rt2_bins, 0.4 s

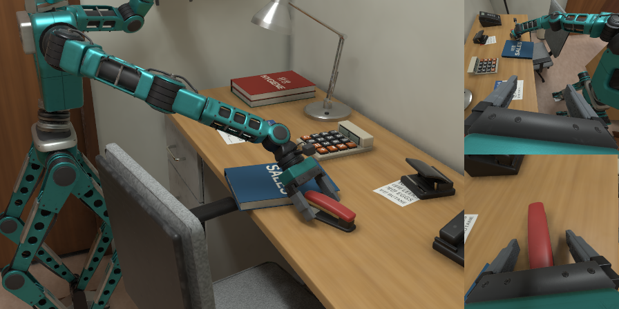R 563 -689 770, 30 -65 -70, -91 -43 0, 94. L 425 37 1170, -15 -75 -64, -96 26 -7, 94. Camera -98 -1781 1522, 33 84 -43, 93 -37 -2

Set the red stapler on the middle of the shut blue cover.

0 128 128 128 128 128 127 107 128 128 128 128 128 128 0
